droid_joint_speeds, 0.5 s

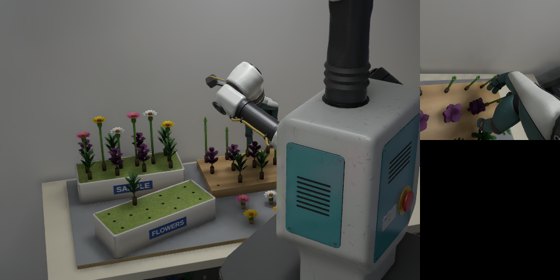R joints 31 29 73 -10 -92 67, 500 -550 144, 1 0 -100, 17 -99 0, 62, tips 15 9 124, 24 85 125, 6 86 125, -10 40 66, -21 39 60. Torso joints 376. Base. Camera -402 876 989, 53 -72 -46, -81 -58 -2

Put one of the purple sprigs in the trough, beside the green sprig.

[0.00, -0.01, -0.04, 0.00, 0.02, 0.01, 0.37, 0.000, 0.006, 0.000, 0.000, -0.006, 0.000, 0.000, -0.005, 0.000, 0.000, 0.000, 0.000, 0.000, 0.000, 0.000, 0.000, 0.000, 0.000, 0.000]
